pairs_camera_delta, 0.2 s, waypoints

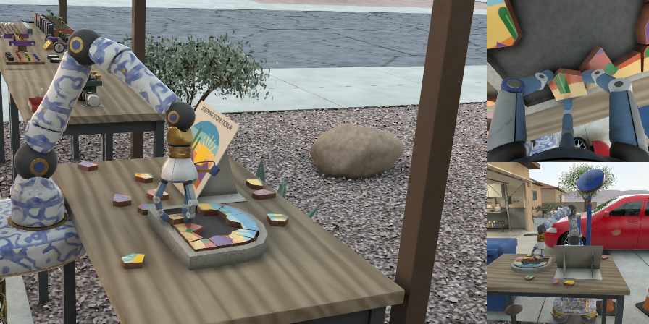R -162 136 1738, -2 99 13, -33 12 -94, 50, tips 0 -34 147, 28 16 146, -29 16 147. Base. Camera 709, 6 -95 -30

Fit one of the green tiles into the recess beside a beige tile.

position x=+0 y=+0 z=+0 rotation rx=+0.1 ry=+0.0 rz=+0.0 grip=+1 thumb thumb_x=+0 thumb_y=+0 thumb_z=+0 index index_x=+1 index_y=+0 index_z=+0 middle middle_x=-1 middle_y=+1 middle_z=+0 | base forward=+0 left=+0 turn_left=+0.0
